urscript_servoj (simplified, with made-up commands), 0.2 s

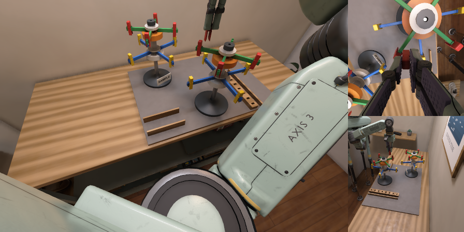R joints 36 124 -73 72 -60 114 110, 719 76 360, -1 1 -100, -88 -48 1, 12. Torso joints 598. Base. Camera 225 24 538, 56 19 -81, 33 -95 0
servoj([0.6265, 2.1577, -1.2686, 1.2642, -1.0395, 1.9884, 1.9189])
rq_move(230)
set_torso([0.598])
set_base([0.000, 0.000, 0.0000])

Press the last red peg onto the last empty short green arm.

servoj([0.6080, 2.1527, -1.3621, 1.1145, -1.0901, 1.9731, 2.0238])
rq_move(255)
